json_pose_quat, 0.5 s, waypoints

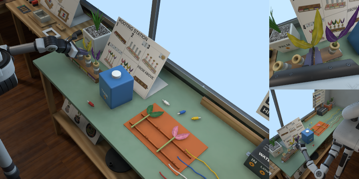R 743 180 142, 80 -12 -58, -15 -99 0, 7. Base. Camera 89 -892 1156, 49 49 -72, 75 -66 6
{"arm": {"position": [0.743, 0.180, 0.142], "rotation": [0.032, 0.887, -0.066, 0.455], "gripper": 0.007}, "base": [0.000, 0.000, 0.000]}

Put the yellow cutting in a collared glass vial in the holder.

{"arm": {"position": [0.745, 0.179, 0.126], "gripper": 0.022}}
